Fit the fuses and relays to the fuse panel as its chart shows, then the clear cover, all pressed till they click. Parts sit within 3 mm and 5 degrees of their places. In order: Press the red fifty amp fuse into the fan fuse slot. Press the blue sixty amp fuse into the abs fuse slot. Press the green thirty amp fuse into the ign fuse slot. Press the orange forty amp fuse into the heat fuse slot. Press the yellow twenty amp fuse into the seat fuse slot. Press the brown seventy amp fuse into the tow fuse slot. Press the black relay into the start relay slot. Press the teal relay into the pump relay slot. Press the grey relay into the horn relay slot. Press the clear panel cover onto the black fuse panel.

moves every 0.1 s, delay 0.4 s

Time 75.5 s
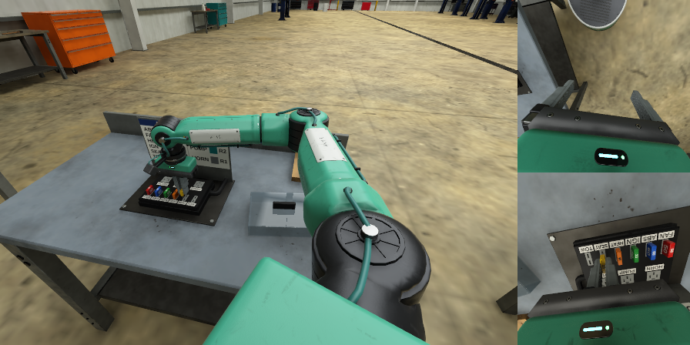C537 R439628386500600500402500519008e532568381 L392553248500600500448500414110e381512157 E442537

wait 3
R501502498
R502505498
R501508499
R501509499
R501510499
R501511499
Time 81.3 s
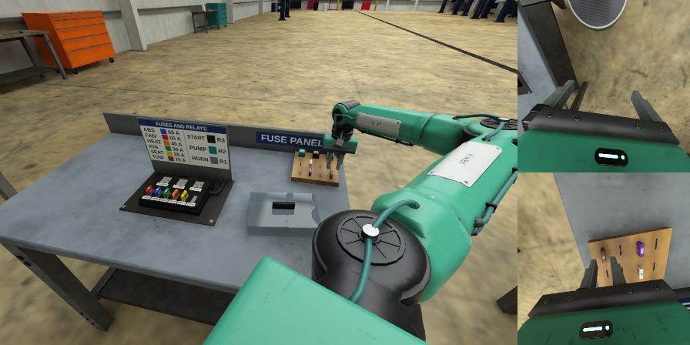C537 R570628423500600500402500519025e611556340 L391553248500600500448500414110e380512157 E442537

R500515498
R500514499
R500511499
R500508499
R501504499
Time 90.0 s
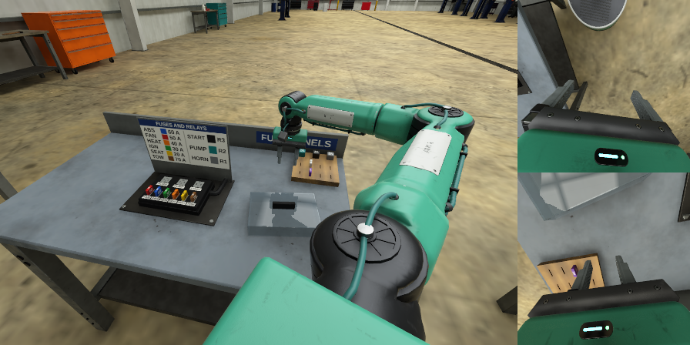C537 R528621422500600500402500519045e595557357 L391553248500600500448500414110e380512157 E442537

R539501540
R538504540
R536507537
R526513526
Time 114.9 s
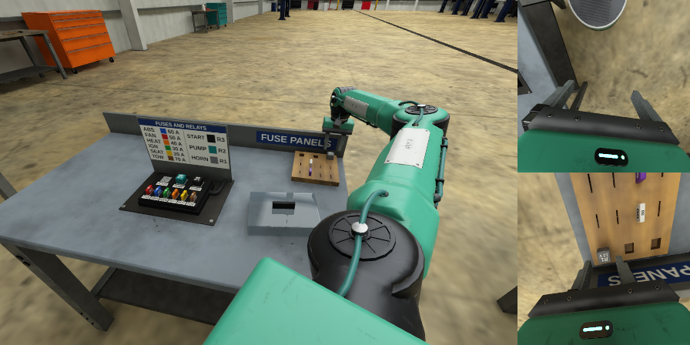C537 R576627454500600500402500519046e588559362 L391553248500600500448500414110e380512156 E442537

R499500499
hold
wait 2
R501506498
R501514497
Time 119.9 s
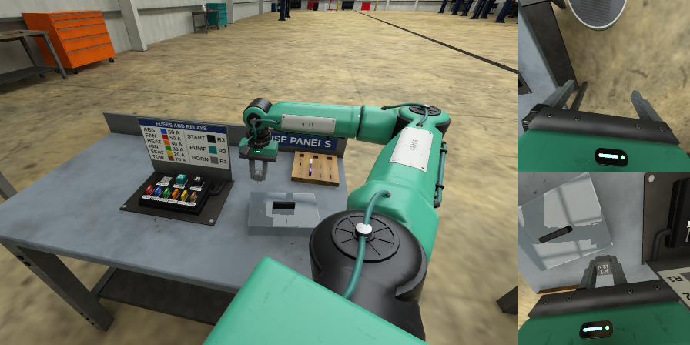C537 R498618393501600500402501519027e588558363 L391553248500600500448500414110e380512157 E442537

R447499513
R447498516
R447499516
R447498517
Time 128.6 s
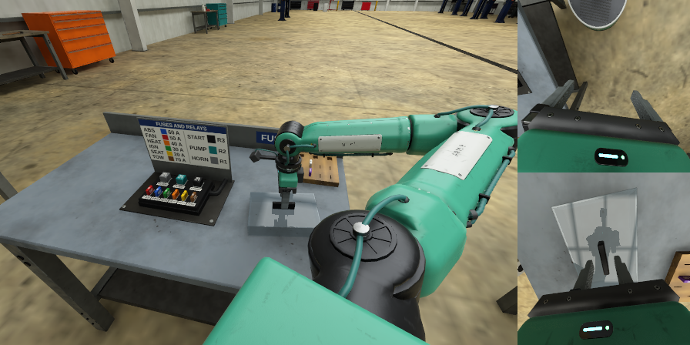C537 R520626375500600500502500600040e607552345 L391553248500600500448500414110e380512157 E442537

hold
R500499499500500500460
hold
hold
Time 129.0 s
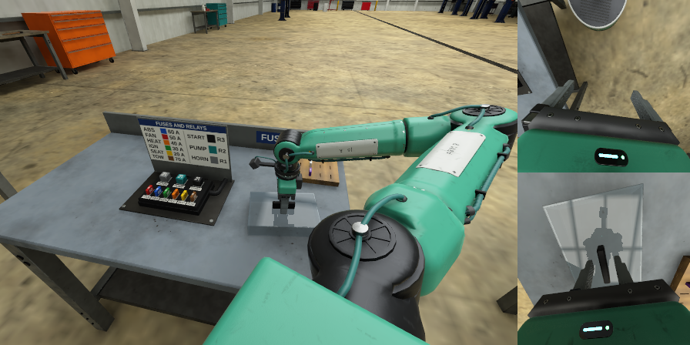C537 R520631375500600500502500600040e606552346 L391553248500600500448500414110e380512157 E442537

hold
hold
hold
hold
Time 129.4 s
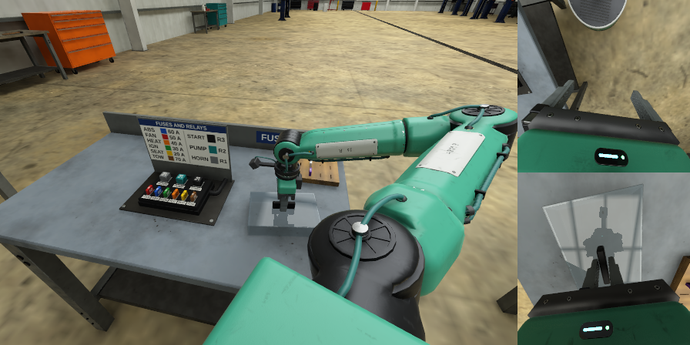C537 R520631375500600500502500600012e606552346 L391553248500600500448500414110e380512157 E442537

hold
R501485499
R500470499
R495458500
R488454501e493506508
R476458505500502500500e482510521
R465467508500503500500e470511532
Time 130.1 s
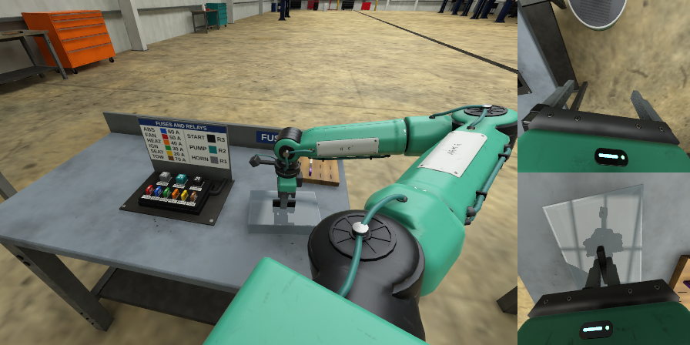C537 R520630375500600500502500600011e606552346 L391553248500600500448500414110e380512157 E442537

R456479511500503500500e461509538
R452487511500503500500e456511539
R451493511500503500500
R451496512501503500500
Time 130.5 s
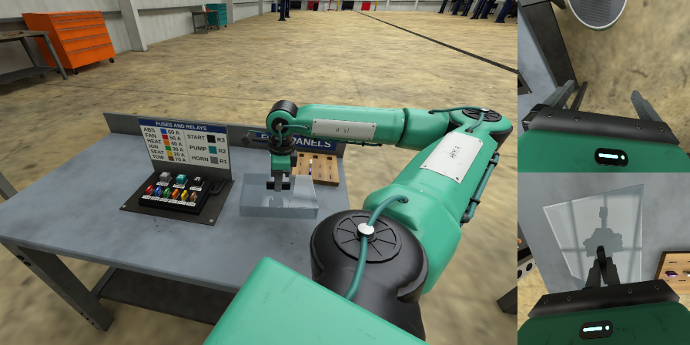C537 R513611377500600500504500600011e604555349 L391553248500600501448500414110e380512157 E442537

R451498512501503500500
R451498511500504501500
R451498511500504501500
R451498512501503500500
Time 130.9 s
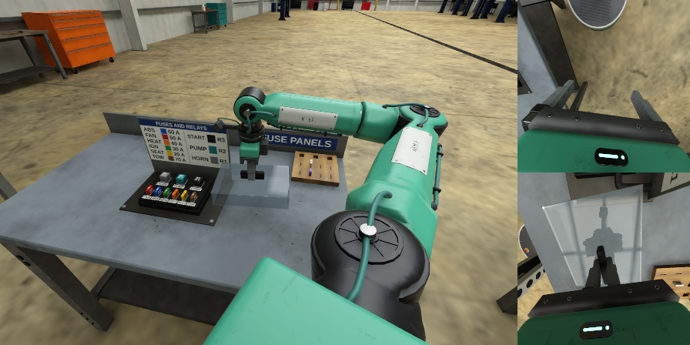C537 R495607381501600499508501600011e587559363 L391553248500600500448500414110e381512157 E442537

R451498512501503500500
R451498512501503501500e450505513
R452498511501503501500e450503510
R451498512e447500508
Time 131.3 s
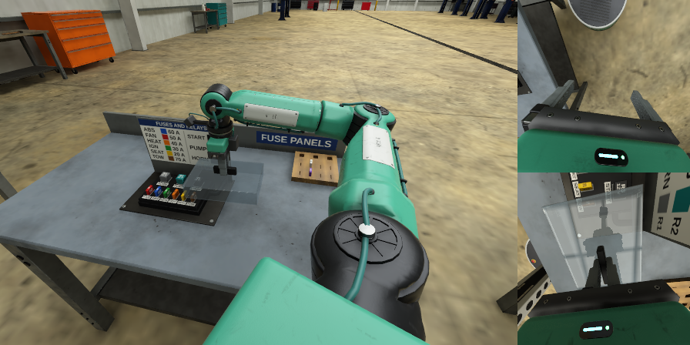C537 R472607386501600499514501599011e567563374 L391553248500600500448500414110e381512157 E442537

R451500512500502500500
R452502512
R457511510
R465520508
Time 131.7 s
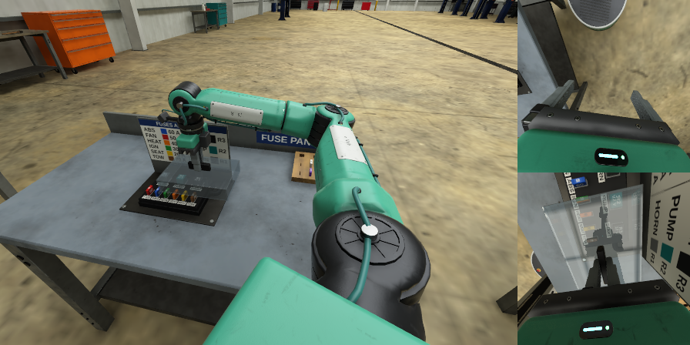C537 R451607391500600500518500598011e546565379 L392553248500600500448500414110e381512157 E442537

R480525505
R494524502
R502515500
hold
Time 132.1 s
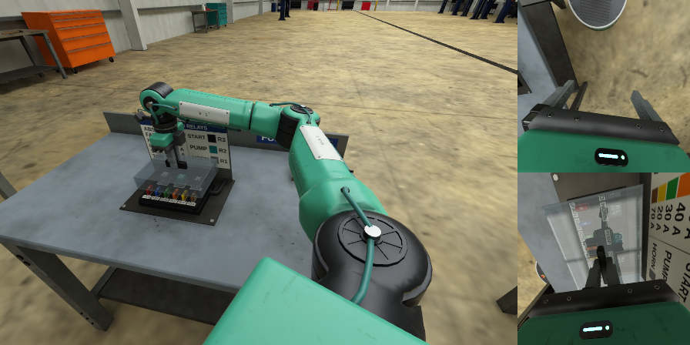C537 R432611396501600499519501598011e526566380 L392553248500600500448500414110e381512157 E442537

hold
R500498498
hold
hold
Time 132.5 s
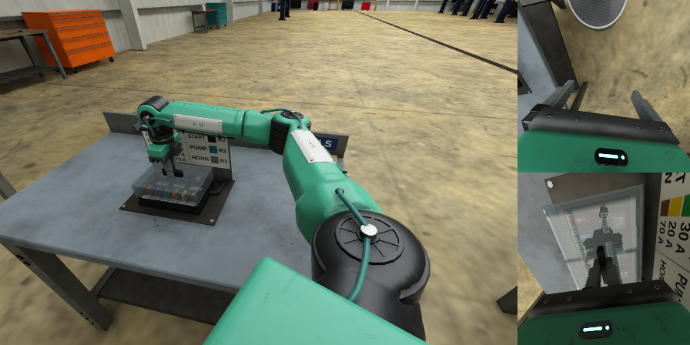C537 R429619397500600500519500598011e521569380 L392553248500600500448500414110e381512156 E442537

hold
hold
hold
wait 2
R500501499
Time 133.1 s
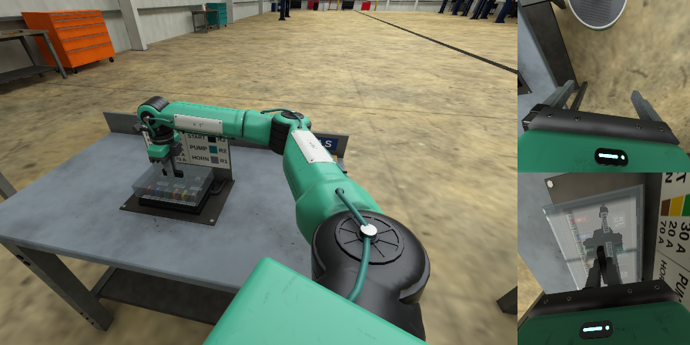C537 R429619397500600500519500598011e521570380 L392553248500600500448500414110e381512157 E442537

R500505500
R500506500
R500506499
R500507498
R501509498
R501510498
R501511499
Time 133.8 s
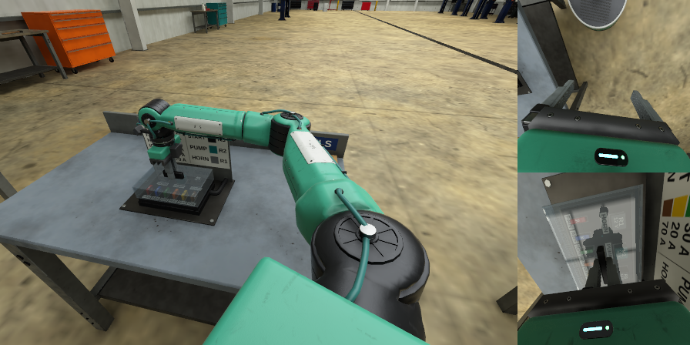C537 R429621397500600500519500598011e521570380 L392553248500600500448500414110e381512157 E442537

R500512499
R500516499
R501517499
R501517499
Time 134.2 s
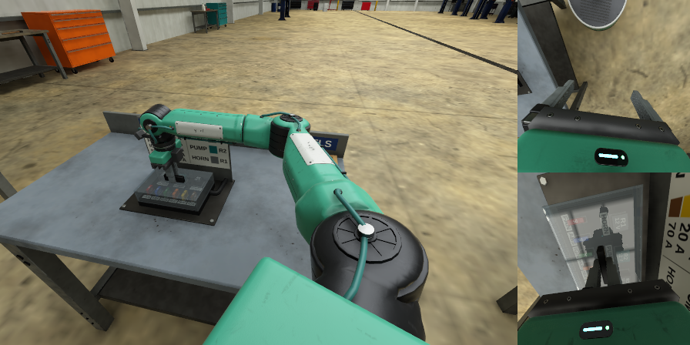C537 R429625397500600500519500598011e521572380 L392553248500600500448500414110e381512157 E442537

hold
hold
R501508499
R501501499500500500524
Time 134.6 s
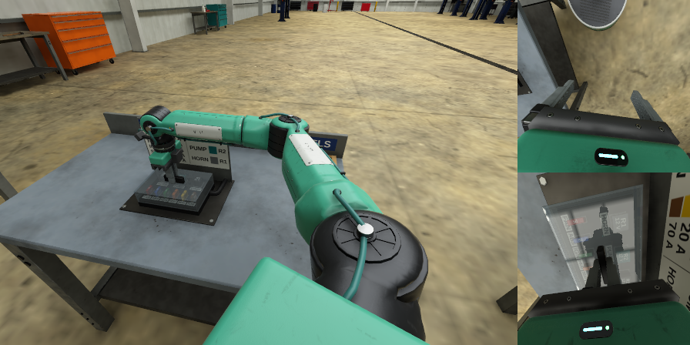C537 R428626398500600500519500598011e519572381 L391553248500600501448501414110e380512158 E442537

R501499499
hold
hold
R501495497500500500507
R501487498
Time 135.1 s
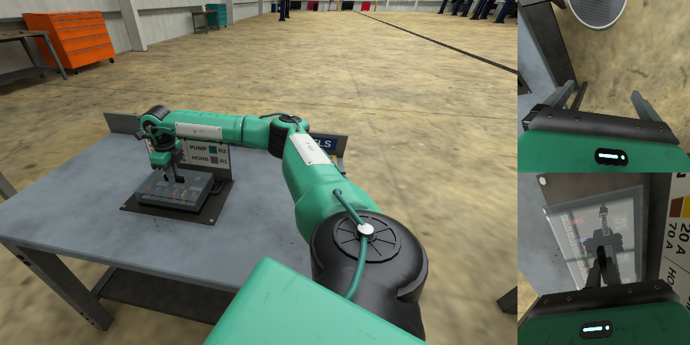C537 R428626398500600500519500598015e520572380 L391553248500600500448500414110e381512157 E442537

R500476499500500500532
R500464497
R500457493500500500540
R498455484500500500531
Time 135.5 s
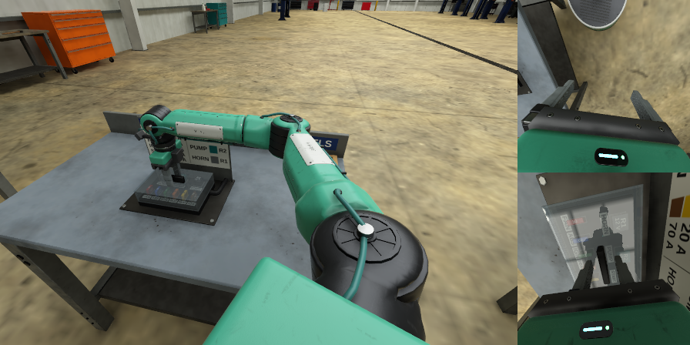C537 R429625397500600500519500598042e521572380 L392553248500600501448500414110e381512157 E442537

R496460475500500500514
R494470466
R493479462
R494488467
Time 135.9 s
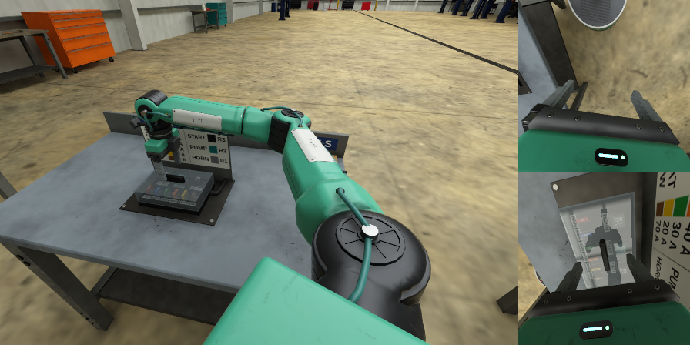C537 R429613396500600500519500598096e520568380 L392553248500600500448500414110e381512157 E442537

R495493475
R498497486
hold
hold
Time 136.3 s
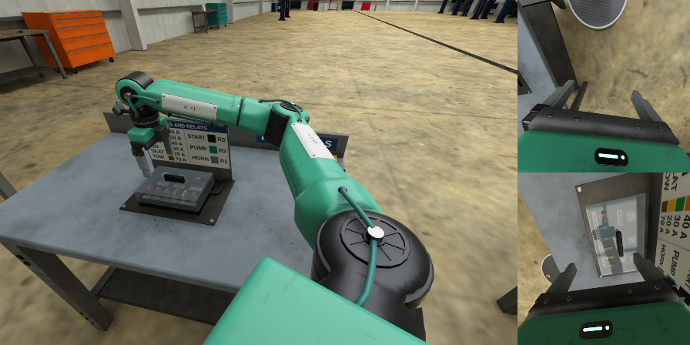C537 R426599384500600500519500598110e518564380 L392553248500600500448500414110e381512157 E442537

hold
hold
hold
hold
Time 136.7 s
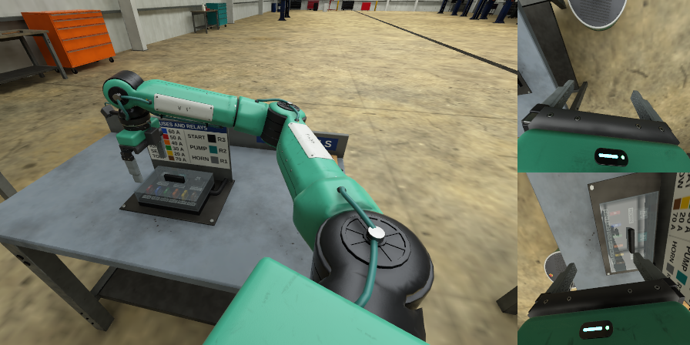C537 R425598378500600500519500598110e516564380 L392553248500600500448500414110e381512157 E442537

hold
hold
hold
hold
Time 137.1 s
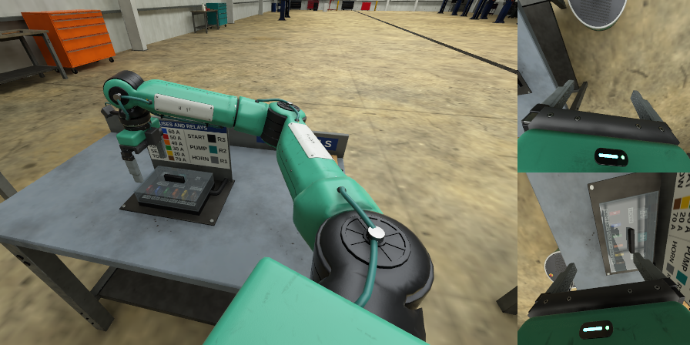C537 R425598378500600500519500598110e516564380 L392553248500600500448500414110e381512157 E442537

hold
hold
hold
hold
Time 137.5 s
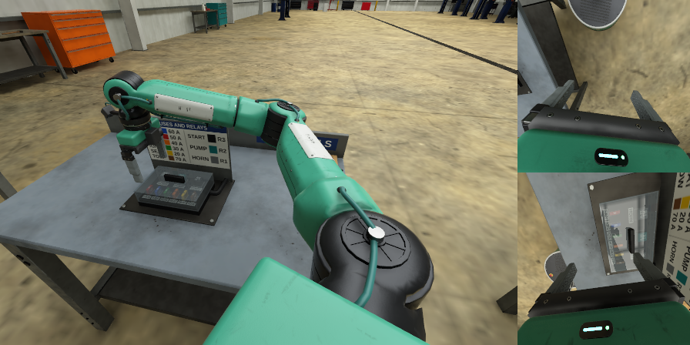C537 R425598378500600500519500598110e516564380 L392553248500600500448500414110e381512157 E442537

done
